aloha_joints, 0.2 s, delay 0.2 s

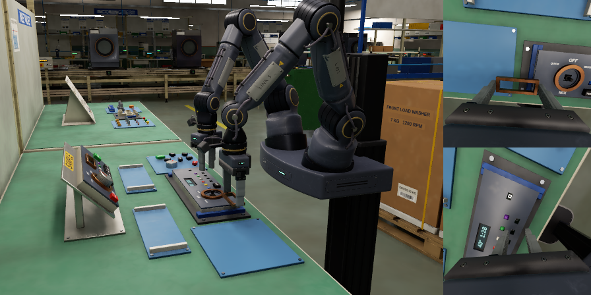R joints -35 42 -19 114 -11 33 92, 399 -80 885, 0 1 -100, -89 -46 -1, 35. L joints 2 30 -4 112 -29 40 18, 422 249 899, 0 1 -100, 1 -100 -1, 89. Torso joints 538. Base. Camera 795 1245 1302, -31 -92 -24, -95 32 1
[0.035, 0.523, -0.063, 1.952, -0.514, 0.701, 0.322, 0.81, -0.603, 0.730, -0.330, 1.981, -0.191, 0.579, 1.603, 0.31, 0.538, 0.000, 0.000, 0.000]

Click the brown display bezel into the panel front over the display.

[-0.212, 0.678, -0.008, 1.854, -0.510, 0.750, 0.615, 0.72, -0.264, 0.561, -0.284, 2.079, -0.378, 0.556, 1.043, 0.31, 0.538, 0.000, 0.000, 0.000]
